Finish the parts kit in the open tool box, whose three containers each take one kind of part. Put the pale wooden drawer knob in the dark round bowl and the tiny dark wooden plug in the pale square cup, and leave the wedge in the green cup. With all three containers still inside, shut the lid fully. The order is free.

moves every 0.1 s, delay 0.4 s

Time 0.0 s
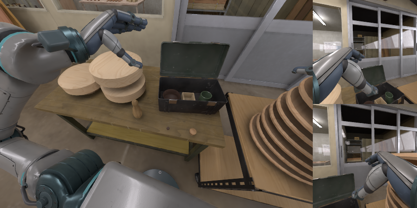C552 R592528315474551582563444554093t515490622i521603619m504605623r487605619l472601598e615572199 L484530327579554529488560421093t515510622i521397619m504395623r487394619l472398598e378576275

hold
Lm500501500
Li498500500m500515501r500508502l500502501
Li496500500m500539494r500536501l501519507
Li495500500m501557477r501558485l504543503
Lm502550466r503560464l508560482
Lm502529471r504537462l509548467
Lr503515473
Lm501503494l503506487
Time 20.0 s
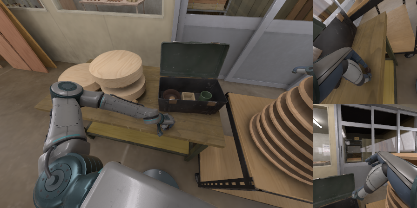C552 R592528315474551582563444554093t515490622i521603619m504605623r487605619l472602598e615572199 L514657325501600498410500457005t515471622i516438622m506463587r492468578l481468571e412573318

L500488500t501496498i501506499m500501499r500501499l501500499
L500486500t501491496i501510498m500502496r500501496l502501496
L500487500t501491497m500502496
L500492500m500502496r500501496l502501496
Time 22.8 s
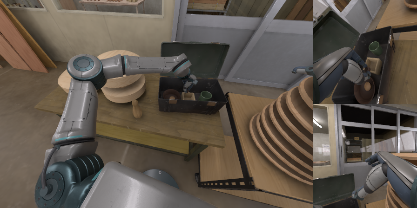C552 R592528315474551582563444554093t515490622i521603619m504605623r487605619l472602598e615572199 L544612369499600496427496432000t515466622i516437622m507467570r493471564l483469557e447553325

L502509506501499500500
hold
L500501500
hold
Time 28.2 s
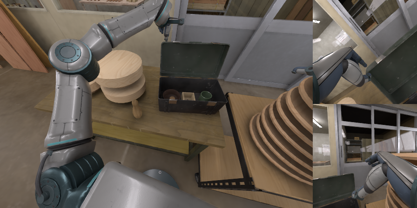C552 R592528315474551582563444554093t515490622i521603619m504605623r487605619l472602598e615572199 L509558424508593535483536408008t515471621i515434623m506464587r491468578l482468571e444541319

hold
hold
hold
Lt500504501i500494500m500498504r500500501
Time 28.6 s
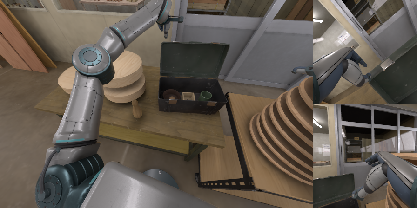C552 R592528315474551582563444554093t515490622i521603619m504605623r487605619l472602598e615572199 L510558428507593536484537409008t515471621i515434623m506464587r491468578l482468571e451543320

Lt500515503i501482500m499486520r499497513l500499503
L500500500t500527502i503476499m498467532r497480534l497491521
Lt501529500i504476497m498448530r496448541l491461534
Lt501524498i502480496m499446516r497435526l490437524
Li503487497m499468506r499450507l493443506
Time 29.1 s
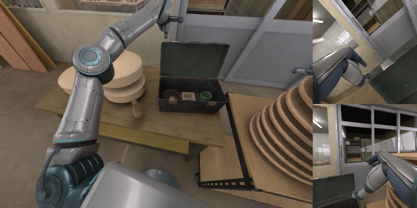C552 R592528315474551582563444554093t515490622i521603619m504605623r487605619l472602598e615573199 L510558428507593537484537409018t514476623i515427623m506460594r491468582l482468571e450543320

Lm500482499l497472496
Lr500491498l500489495
L500501501t500496500i501504502m500501499r500501499l500501501
L501507504l500501501
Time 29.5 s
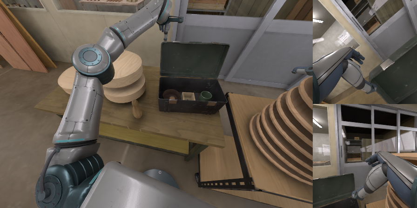C552 R592528315474551582563444554093t515490622i521603619m504605623r487605619l472602598e615573199 L510558428507593536484537409092t515508623i519399620m504402624r487405622l472411604e450543320

L502515508t500496500i500504501m500505500l500501501
L502526513t500496500i500504501m500505500r500504500l500501501
L503534516t499496500
L502534515i500501500
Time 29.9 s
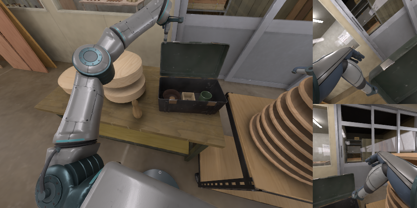C552 R592528315474551582563444554093t515490622i521603619m504605623r487605619l472602598e615573199 L510559429507593537483537409092t515506622i521400620m504399623r487400620l472403601e451544321

L502531512
L501528510t500500499i500501500
L500526509t500499500
L501522507
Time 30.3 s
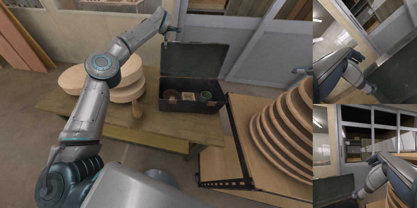C552 R592528315474551582563444554093t515490622i521603619m504605623r487605619l472602598e615572198 L511574436507593536484537409083t515502622i521404621m504404623r487404620l472405602e455551323

L501516505
L500506500
L499498493
L499495489
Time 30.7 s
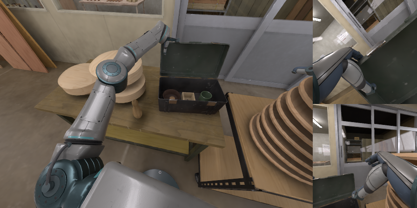C552 R592528315474551582563444554093t515490622i521603619m504605623r487605619l472602598e615572199 L511584439508593536483537409082t515501622i521405621m504404623r487404620l472405602e459557325

L499493488
L499493488
L499493488i500502501
L499492486i500503501
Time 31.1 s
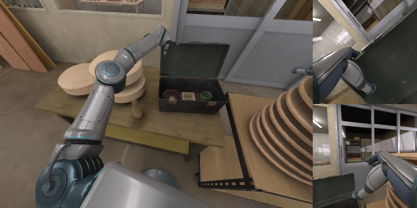C552 R592528315474551582563444554093t515490622i521603619m504605623r487605619l472602598e615573198 L511584436507593536484537409083t515501622i521403621m504404623r487404620l472405602e455556325

L498490483
L498490484t500491500i500501500m500503500r500502500l500502501
L499491487t501480500i499504501m500506500
L500495493t501477499i499507501m500507500
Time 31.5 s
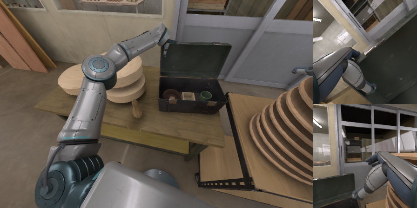C552 R592528315474551582563444554093t515490622i521603619m504605623r487605619l472602598e615573198 L511581431507593537484537409083t515501622i521403621m504404623r487404620l472405602e448551323

Lt500508499i500501500m500498500r500498500l500499499
L500500500t499517500m500495500
Lt499518500i501497500
Lt500507500i500498500l500499500
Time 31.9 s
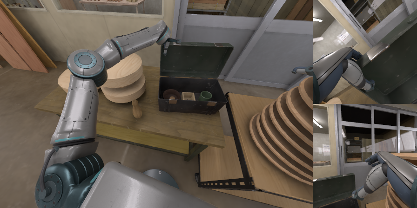C552 R592528315474551582563444554093t515490622i521603619m504605623r487605619l472602598e615573199 L510578426507593537484537409058t516482622i521407622m504410623r487405620l472406603e443547322

hold
L500498494i500501500
L499496486501500500500
L498493474502499501500
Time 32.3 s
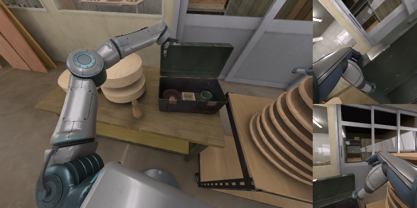C552 R592528315474551582563444554093t515490622i521603619m504605623r487605619l472602598e615573198 L510578426507593536484537409082t515501622i521403621m504404623r487403620l472405602e443547322

L498490463503498501500t500502500i500499500m500497500r500498500l500498499
L497492453506496500500i500499500
L497498447509495500500t500504500i500498499m500496500r500496500l500497498
L497509446511494500500l500498499e477487485
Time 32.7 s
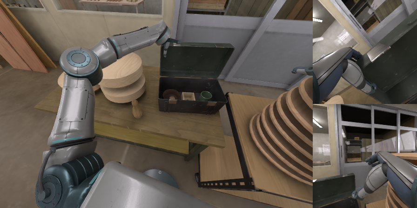C552 R592528315474551582563444554093t515490622i521603619m504605623r487605619l472602598e615572198 L510576420507592538484538409083t515501622i521403621m504404623r487403620l472405602e438543320

L497519448513494499500t500504500i500497499m500496500r500496500l500497499e485492489
L497528452514495500500t500505500i500496499m500495500r500496500l500497498e495493493
L498534458513496501500t500500499i500500501m500501500r500499500l500501500
L499540462513497501500t500502500i500498500m500498500r500498500l500498499
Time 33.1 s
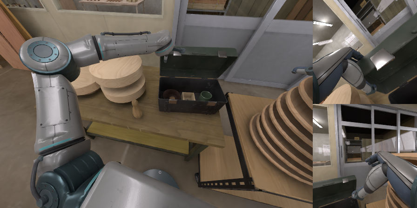C552 R592528315474551582563444554093t515490622i521603619m504605623r487605619l472602598e615573199 L509575399504586550490550414089t515505622i521401620m504400623r487399620l472402600e427536313

L499543466514498502500t500501500m500498500
L499541472513498502500l500498499
L500535479511498501500t501501500e543502508
L500530484508498501500e540505507
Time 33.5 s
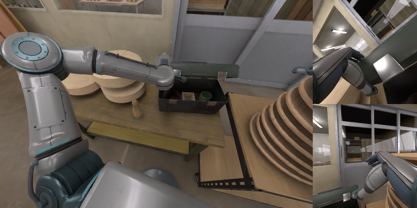C552 R592528315474551582563444554093t515490622i521603619m504605623r487605619l472602598e615572199 L507589379501574568496568426093t515508622i521398620m504398623r487396620l472400599e428532311

L500525487505498501500t501499501e534506505
L500516490499499501500e514505504
L500508493491499502500t500497501e489503503
L499503493487500502500
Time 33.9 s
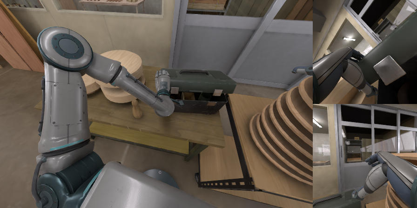C552 R592528315474551582563444554093t515490622i521603619m504605623r487605619l472602598e615572199 L507604369498561579496579439093t515512622i521397619m504395623r487395620l472398598e446532314

L499502493486500501500t500496500
L504504493489500500500
L510507492493500501500t500499500
L510510494496500501500
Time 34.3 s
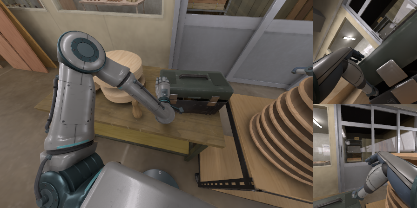C552 R592528315474551582563444554093t515490622i521603619m504605623r487605619l472602598e615573198 L506610365496570572495571430093t516511622i521397619m504395623r487395620l472398598e445534315

L505512497
L501513499t500501500
L500514500m502504501r500497499
L501513501i501505502
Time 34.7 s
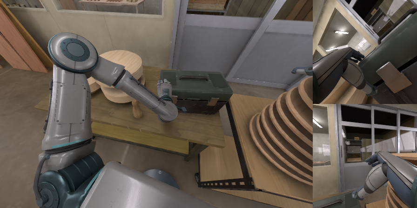C552 R592528315474551582563444554093t515490622i521603619m504605623r487605619l472602598e615573199 L509613362495576565495565424093t515509622i521395618m503393622r487395620l472398598e444536316

L500511502i501507503m502509502
L500510502i502509504m503512503
Li502510504m503513503r501503501
Li502512505m503515504
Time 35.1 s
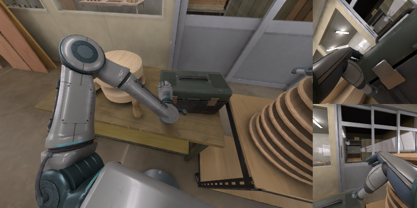C552 R592528315474550582563444554093t515490622i521603619m504605623r487605619l472602598e615573199 L510615362496575566496566425093t515510622i520390616m502387621r487390618l472398598e447537318

L500511502i502513505m503516504r501505501
L500513502i502514505m503517504r501507502
L500514502i502515505m503518504r501507502
Li502516505m503520504r501508503
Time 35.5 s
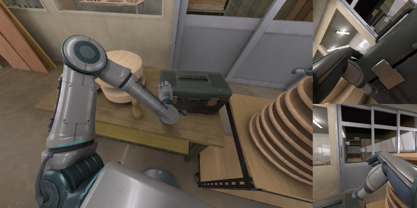C552 R592528315474550582563444554093t515490622i521603619m504605623r487605619l472602598e615573199 L510615362496574567496567426093t515510622i521391617m503388621r487390618l472398598e448537318

Lm503521504r500509503
Li501518506m503522504
Li501518506m503523504
L500509502i501519506m503524504r501509503
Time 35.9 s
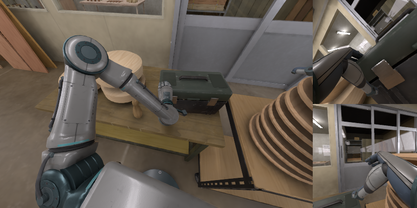C552 R592528315474550582563444554093t515490622i521603619m504605623r487605619l472602598e615573200 L510615363496573568496568427093t515510622i521392617m503389621r488392618l472398598e449537318

L500502501i501518505m503524503r501508503
L501494498494501501500i501516504m503522502r500507502e483499499
L501488494493501501500m503519501r500503501
L502487483491501501500i501510502m502515500r499496499
L503488472488501501500i500504501m501509500r500493498
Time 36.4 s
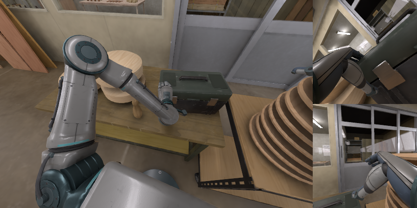C552 R592528315474550582563444554093t515490622i521603619m504605623r487605619l472602598e615573199 L510614363496573568496568426093t515510622i521397619m504394623r488397620l472398598e447536317

L503494472489500501500i500492498m500501500
L502499480491500501500i499487497m499491500r500497499
L501505489494500501500i499489497m498485499
L500510496i499494498m498486498
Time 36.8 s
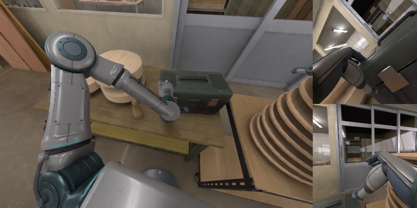C552 R592528315474551582563444554093t515490622i521603619m504605623r487605619l472602598e615572198 L510609357495580560495559420084t515510622i522410623m506411625r488399621l472398598e440533314

L500512499
L500512500m499496499
L500512501
L499514502m500501501
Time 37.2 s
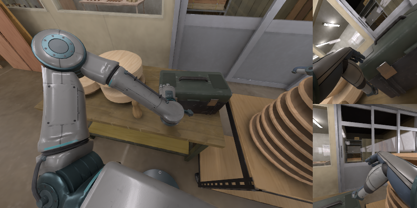C552 R592528315474551582563444554093t515490622i521603619m504605623r487605619l472602598e615572199 L511609349494586550494550414093t515510622i521398620m505401624r488395619l472398598e440533314

L499514503
Lm501505502
Li501506502m501507502
Li502507503m502509503
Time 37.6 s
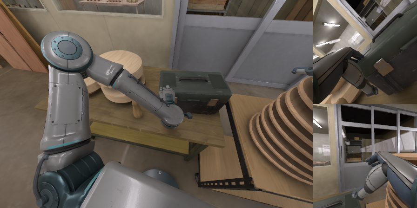C552 R592528315474550582563444554093t515490622i521603619m504605623r487605619l472602598e615573199 L511613349495585552494552415093t515510622i520394618m503391621r488394619l472398598e443534316

Li502508503m502510503r500503501
L499505504i502509503m502511503
L499498504m502512504r500503501
L499486502i501509503m501511503e481499497
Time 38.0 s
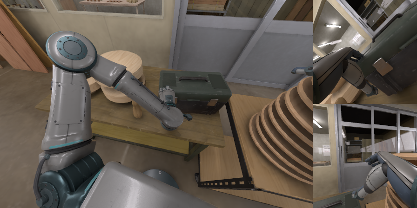C552 R592528315474550582563444554093t515490622i521603619m504605623r487605619l472602598e615573200 L511613349495584554494553416093t515510622i520392617m503389621r487393619l472398598e444534316

L499472498m501509502r500499500
L499464493i499500500m500502500r500499500
L499463487i499496499m499495499
L500472488i499495499m499494499
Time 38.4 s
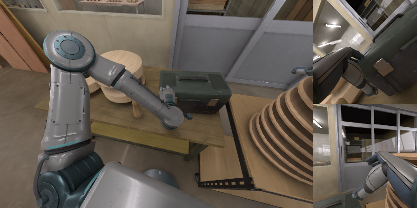C552 R592528315474551582563444554093t515490622i521603619m504605623r487605619l472602598e615572199 L511610349494585552494551414093t515510622i522400620m505398624r488395620l472398598e440533314

L500482492m499495499
L500491497
Li500499500
L500499500
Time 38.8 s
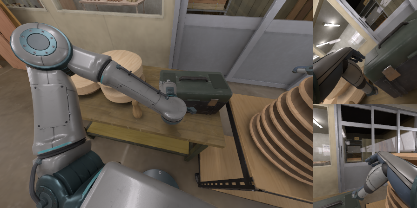C552 R592528315474551582563444554093t515490622i521603619m504605623r487605619l472602598e615572199 L511596345494586551494550414093t515510622i521399620m504398624r487394620l472398598e434527309

hold
L500500500
hold
hold
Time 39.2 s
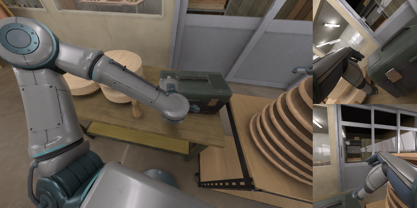C552 R592528315474551582563444554093t515490622i521603619m504605623r487605619l472602598e615572199 L510593344494586550494550414093t515510622i521397619m504395623r487394620l472398598e433526307

hold
hold
hold
hold
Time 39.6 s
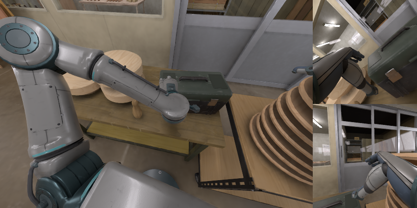C552 R592528315474551582563444554093t515490622i521603619m504605623r487605619l472602598e615572199 L510593344494586550494550414093t515510622i521396619m504395623r487394620l472398598e433526307

hold
hold
hold
hold
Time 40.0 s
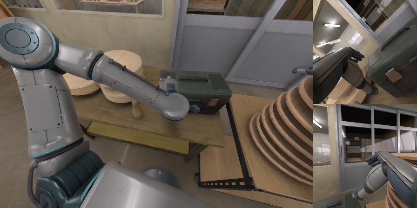C552 R592528315474551582563444554093t515490622i521603619m504605623r487605619l472602598e615572199 L510593344494586550494550414093t515510622i521396619m504395623r487394620l472398598e433526307

done
